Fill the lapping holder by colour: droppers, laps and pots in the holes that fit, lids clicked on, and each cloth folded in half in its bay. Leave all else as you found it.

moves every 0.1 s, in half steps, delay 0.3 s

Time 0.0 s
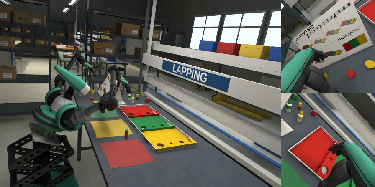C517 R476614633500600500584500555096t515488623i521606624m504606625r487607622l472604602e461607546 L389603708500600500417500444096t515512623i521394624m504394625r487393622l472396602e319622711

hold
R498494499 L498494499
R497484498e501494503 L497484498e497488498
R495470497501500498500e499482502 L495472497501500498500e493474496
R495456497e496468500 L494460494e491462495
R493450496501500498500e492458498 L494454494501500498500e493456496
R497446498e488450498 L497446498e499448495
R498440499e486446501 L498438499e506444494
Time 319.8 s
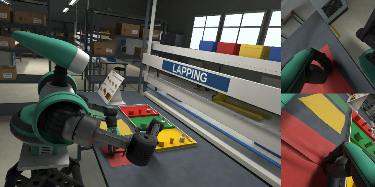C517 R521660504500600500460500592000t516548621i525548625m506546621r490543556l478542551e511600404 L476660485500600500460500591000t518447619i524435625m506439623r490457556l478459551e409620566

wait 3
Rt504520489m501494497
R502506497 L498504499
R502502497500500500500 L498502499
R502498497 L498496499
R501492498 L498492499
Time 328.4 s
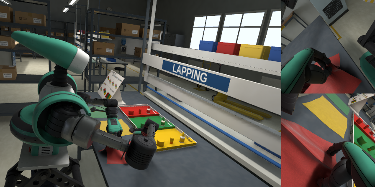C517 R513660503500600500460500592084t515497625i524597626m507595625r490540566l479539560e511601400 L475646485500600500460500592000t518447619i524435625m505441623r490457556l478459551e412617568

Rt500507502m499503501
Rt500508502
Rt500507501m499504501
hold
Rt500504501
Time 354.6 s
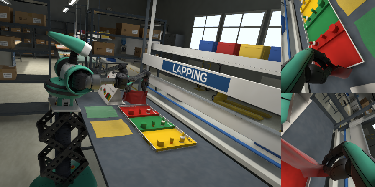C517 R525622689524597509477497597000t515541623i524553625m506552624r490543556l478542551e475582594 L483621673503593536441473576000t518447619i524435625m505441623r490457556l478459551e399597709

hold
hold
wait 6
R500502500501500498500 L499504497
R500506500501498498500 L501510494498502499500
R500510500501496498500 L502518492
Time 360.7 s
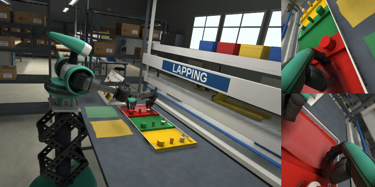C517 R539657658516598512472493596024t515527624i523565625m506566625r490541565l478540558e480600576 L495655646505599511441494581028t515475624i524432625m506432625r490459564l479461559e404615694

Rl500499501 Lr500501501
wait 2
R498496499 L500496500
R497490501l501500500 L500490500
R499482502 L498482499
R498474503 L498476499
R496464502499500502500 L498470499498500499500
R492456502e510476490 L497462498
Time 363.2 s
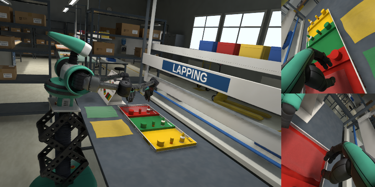C517 R534633658512599508469496595023t515528624i523566625m506566625r490540566l479539559e483590572 L490634644506600504444500583028t515474624i524432625m506432625r490460566l479461559e404610698

B455511491
B449513490
B450513490
B459510492
B476506495
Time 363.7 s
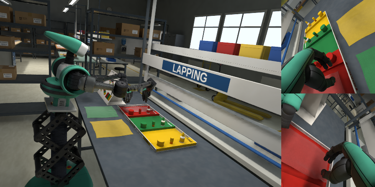C517 R525634653511599507470496595023t515528624i523566625m506566625r490540566l479539559e472590567 L482635639505600504445500583028t515474624i524432625m506432625r490460566l479461559e395610694

hold
hold
hold
hold
hold
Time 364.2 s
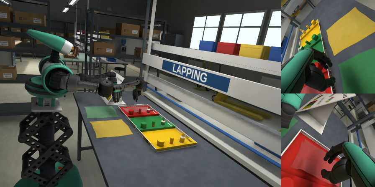C517 R508633644512599508472496596023t515528624i523566625m506566625r490540566l479539559e454590560 L464633631507600504447500585028t515474624i524432625m506432625r490460566l479461559e381610689

hold
hold
hold
hold
hold
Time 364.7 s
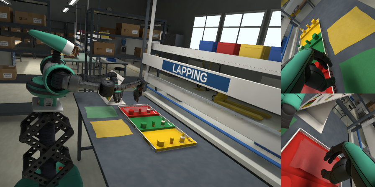C517 R508633645512599507472496596023t515528624i523566625m506566625r490540566l479539559e454590560 L464633631506600504447500585028t515474624i524432625m506432625r490460566l479461559e381610689

R488498500t500497500i500502500m500502500 L487498499500502500500t500502500i500497500m500498500
R476500502499500502500t500492500i500508500m500508500 L475500500t500507500i500493500m500493500
R461504503498498503500t500491500i500509500m500509500 L461502501499504502500i500493500
R451504505498498503500 L452504500498506503500
R437504506495498504500 L436504500498508503500
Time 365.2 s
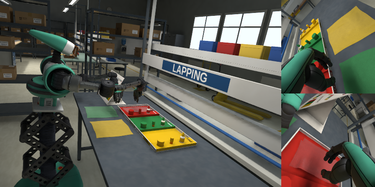C517 R507633645512599507472496596025t515527624i523567625m506567625r490540566l479539559e455590559 L464634632506600504448500585030t515475624i524431625m506431625r490460566l479461559e380610690

R427504507495496504500 L424504500498510503500
R421506506497496505500 L419504500498512503500
R421506506496496507500 L419506500499510506500
R424510505494496506500e500502479 L419508500499510506500
R425512506494496506500e500500484 L422512499497510505500
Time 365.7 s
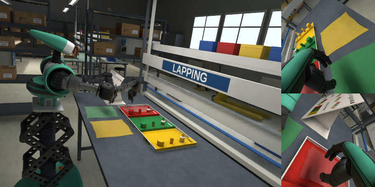C517 R495635646509599505470498596041t515519624i523575625m506575625r490540566l479539559e455592553 L451635632505600502452500588042t515481624i524425625m506425625r490460566l479461559e372613695

R428520501497498505500e499506481 L425518499497510505500
R430530497499498506500 L427526495498508503500
R438540492499498506500 L431536493501508503500
R444546489497498505500 L437544489501508503500
R451544488498498503500 L448542491499506502500
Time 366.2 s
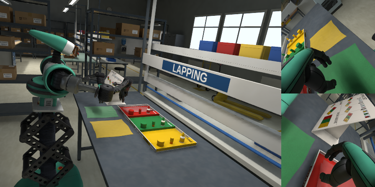C517 R475638648505600501468500595041t515519624i523575625m506575625r490540566l479539559e455594547 L431637632501600500460500592042t515481624i524425625m506425625r490460566l479461559e359616702

R460540489 L458536492499504502500
R470530492501498503500 L468528496
R479522493 L477520496500502500500
R490510497499500502500 L486512497
R496504500
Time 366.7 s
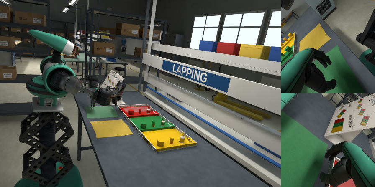C517 R461649645501600500466500594041t515519624i523575625m506575625r490540566l479539559e453600542 L415648630500600500465500594042t515481624i524425625m506425625r490460566l479461559e346620705

hold
hold
hold
R501502498 L500502500
R499506497 L500508500
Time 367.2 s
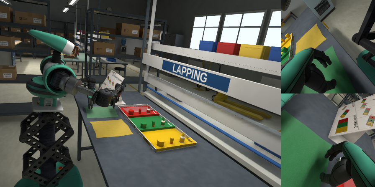C517 R459651645500600500466500594041t515519624i523575625m506575625r490540566l479539559e453600541 L413650629500600500466500594042t515481624i524425625m506425625r490460566l479461559e344620705

R499512497 L501514498
R499516497502500501500 L501516498
R500522496 L501520498498500499500
R500524496 L501524498
R499522495502500501500e499504495 L501524498498500499500
R499518497 L501520498
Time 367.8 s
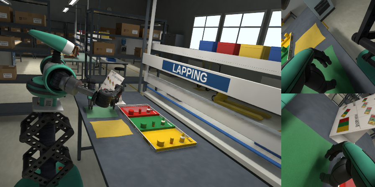C517 R458654644500600500466499594041t515519624i523575625m506575625r490540566l479539559e453602541 L413653629500600500466500594042t515481624i524425625m506425625r490460566l479461559e343621704

R499514497 L500514500
R499510497 L500510500
R499504497 L500506500
hold
R500500500
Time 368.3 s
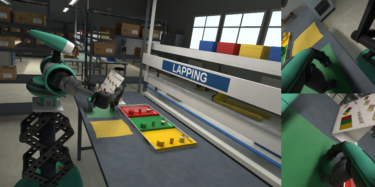C517 R458659643499600501466499594041t515519624i523575625m506575625r490540566l479539559e452603540 L413658629501600499466501594042t515481624i524425625m506425625r490460566l479461559e342622704

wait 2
R500500500 L498500499
R500504500 L498502499
R500506500 L500506500
R500506500 L500506500
R499506502 L500506500
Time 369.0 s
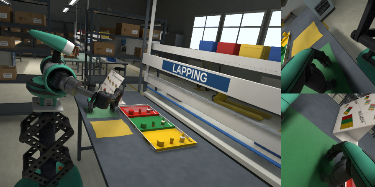C517 R458660643499600501466498594041t515519624i523575625m506575625r490540566l479539559e452603540 L413659629501600499466501594042t515481624i524425625m506425625r490460566l479461559e342623703

R498508499 L500506500
L500508500
L500506500
R500506500
L500506500497500501500
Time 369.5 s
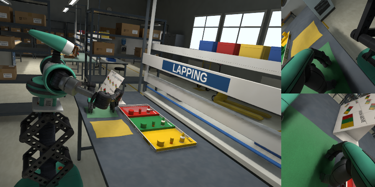C517 R458660643500600501466499594042t515519624i523575625m506575625r490540566l479539559e452604540 L413660629501600499466501594042t514482624i524425625m506425625r490460566l479461559e342623703

Lt501500500
hold
Lt501499501
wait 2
Rt500506500i500495500m500494500 L500506500t501495500i500505500m500506500
Rt500512500i500489500m500489500 Lt501489500i500511500m500511500
R500508500t500513500i500489500m500488500 L500504500t501487500i500512500m500512500
Rt501507499i500498500m500498499 Lt501492498i500502499m500502499
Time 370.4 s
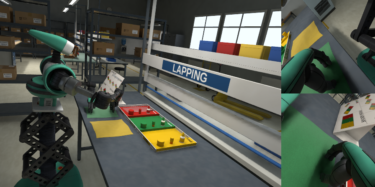C517 R458660643500600501466499594042t515518624i523575625m506575625r490540566l479539559e452604540 L413660628501600499466501594042t514482625i524425625m506425625r490460566l479461559e342623703

R499508502t502523494i499493498m500492497r500501498l500500498 Lt502477494i499508498m500508497r500499498l500500498
R499506502t503535488i498487495m499487494r500500497 Lt504466488i498514495m499514494r500500497l500500497
Rt504538486i498485495m499485494l501500497 Lt504467487i498516495m499516494r500500497
Rt502521491r500500497 Lt502481492m499509496r500500497l501500497
Rt498483507i502507503m501507505r500500503l500500502 L500502500m500507497r500500497
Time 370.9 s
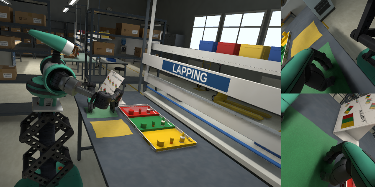C517 R458661643499600501466499594007t516538621i523559623m506559623r490540564l479539558e452604540 L413660628500600498466502594004t516460621i523441623m506442623r490460564l479461558e341623703

Rt499486506i501505502m501506504r500500503 L498500499t501486494i498509497m500506498r500500497l501499498
Rt500500501i500498500m500499501r500500501l500501501 Li498510497m500507498r500500497l500500498
Rt502521491i499490497m499489495r500500497l500500498 L500500500t501485494i498511497l500500498
Rt503524489i498488496m499488495l501500497 Li499512496m500508497r500499497l500500498
Rt502517492i499490497m500491496r500500497l501500497 Lt501483493i498512496l500499498
